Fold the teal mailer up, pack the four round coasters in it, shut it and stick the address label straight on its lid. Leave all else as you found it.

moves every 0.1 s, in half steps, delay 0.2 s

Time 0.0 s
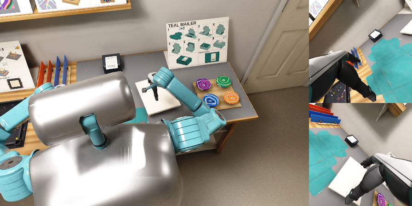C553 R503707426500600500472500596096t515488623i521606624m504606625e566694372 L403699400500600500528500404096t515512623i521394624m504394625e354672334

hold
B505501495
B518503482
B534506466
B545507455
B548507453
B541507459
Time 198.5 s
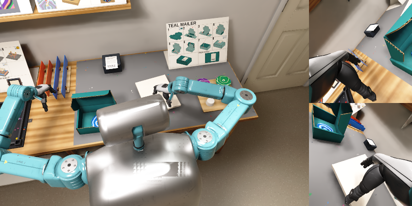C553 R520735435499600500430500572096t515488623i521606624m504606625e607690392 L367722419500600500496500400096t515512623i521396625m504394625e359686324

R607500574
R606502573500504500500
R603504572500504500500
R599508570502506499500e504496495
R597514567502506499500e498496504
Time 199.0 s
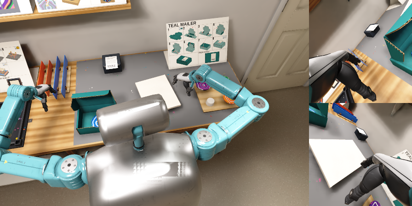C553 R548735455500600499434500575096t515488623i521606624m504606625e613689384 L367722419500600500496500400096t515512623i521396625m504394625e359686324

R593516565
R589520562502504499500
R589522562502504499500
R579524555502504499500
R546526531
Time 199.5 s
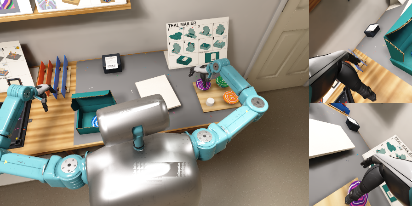C553 R573739472500600500437500577096t515488623i521606624m504606625e611690388 L367722419500600500496500400096t515512623i521396625m504394625e359686324

R514528510
R503520501
R500510500
hold
hold
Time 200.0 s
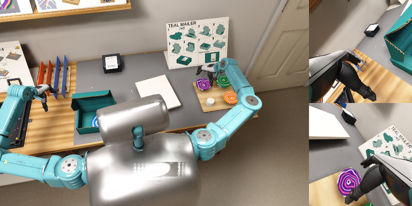C553 R581745478500600500438500578096t515488623i521606624m504606625e608693390 L367722419500600500496500400096t515512623i521396625m504394625e359686325

hold
hold
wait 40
R501518502
R502536506
R501538504
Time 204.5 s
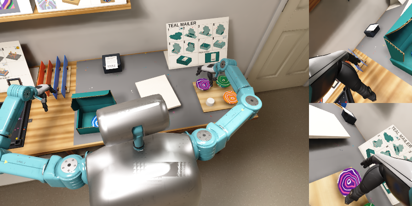C553 R581748478500600500438500578096t515488623i521606624m504606625e608693390 L367722419500600500496500400096t515512623i521396625m504394625e359686325

R501528502
R500522500
R500520500
R500514500
hold
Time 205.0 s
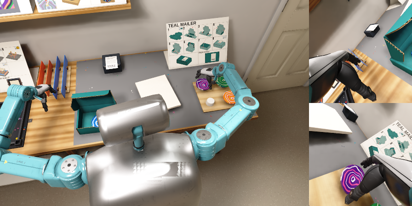C553 R582754478500600500438500578096t515488623i521606624m504606625e607696391 L367722419500600500496500400096t515512623i521396625m504394625e359686325

hold
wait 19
Rt500504501i500496501m500495500
Rt500509501i500490501m500489500
Rt500507501i500493501m500489500
Rt500501500i500495500m500494500
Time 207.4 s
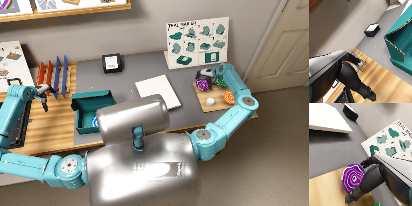C553 R582755478500600500438500578091t515493624i521600625m504599625e607696391 L367722419500600500496500400096t515512623i521396625m504394625e359686325

Rt500507502i500496501m500499501
Rt500524503i500487502m500495501
Rt501541501i499478502m500490500
Rt502545498i499472501m500486499
R500496500m500485499
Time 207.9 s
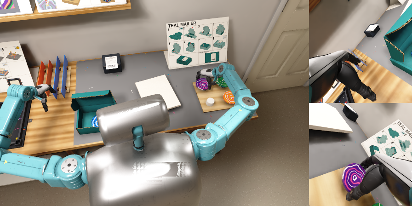C553 R582755478500600500438500578087t515495625i521598625m504597625e607696391 L367722419500600500496500400096t515512623i521396625m504394625e359686325

R500488500i499471501
R497470499
R492446496
R476434483e516470489
R443442459500498500500e525468476
R414454438498496501500
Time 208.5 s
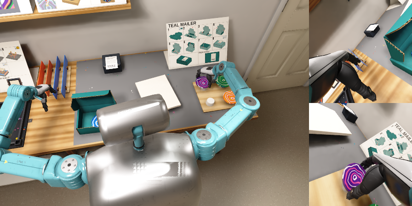C553 R580747478500600501438500578087t515496625i521599625m504597625e609692390 L367722419500600500496500400096t515512623i521396625m504394625e359686325

R401462430498494501500
R398468430
R397478428498494501500
R397486428498494501500
R395492429
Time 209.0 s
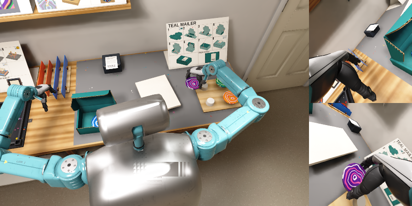C553 R557736462500600500435500576087t515496625i521599625m503597625e613688384 L367722419500600500496500400096t515512623i521396625m504394625e359686324

R394498427500496500500
R396500426500494500500e479498529
R396500426498494501500
R395498429498496501500
R394498427498496501500
